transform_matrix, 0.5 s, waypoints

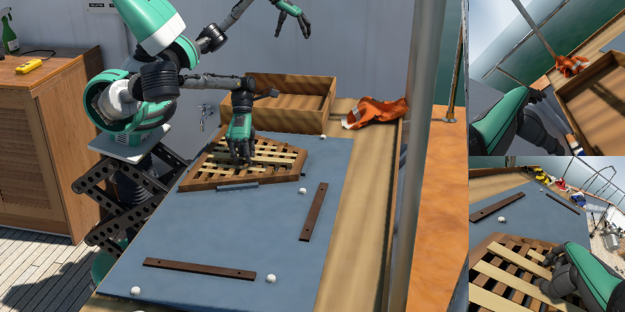R 478 -150 902, 15 5 -99, -1 -100 -6, 9, tips 15 28 124, 21 70 125, 6 34 76, -13 70 122, -19 33 63. L 462 473 1101, 0 0 -100, -100 0 0, 96, tips 15 12 123, 21 -106 124, 4 -106 125, -12 -107 122, -28 -104 102. Base. Camera 923 -1483 1677, -31 82 -48, 95 32 -6
right matrix: 0.988 -0.011 0.154 0.478 -0.020 -0.998 0.054 -0.150 0.153 -0.057 -0.987 0.902; gripper: 0.009; thumb: 0.015 0.028 0.124; index: 0.021 0.070 0.125; middle: 0.006 0.034 0.076; ring: -0.013 0.070 0.122; little: -0.019 0.033 0.063
left matrix: 0.001 -1.000 -0.002 0.462 -1.000 -0.001 -0.002 0.473 0.002 0.002 -1.000 1.101; gripper: 0.096; thumb: 0.015 0.012 0.123; index: 0.021 -0.106 0.124; middle: 0.004 -0.106 0.125; ring: -0.012 -0.107 0.122; little: -0.028 -0.104 0.102
base: 0.000 0.000 0.000

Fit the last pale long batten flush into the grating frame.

right matrix: 0.988 -0.011 0.155 0.485 -0.018 -0.999 0.046 -0.151 0.154 -0.048 -0.987 0.917; gripper: 0.007; thumb: 0.015 0.029 0.124; index: 0.021 0.068 0.125; ring: -0.013 0.069 0.122
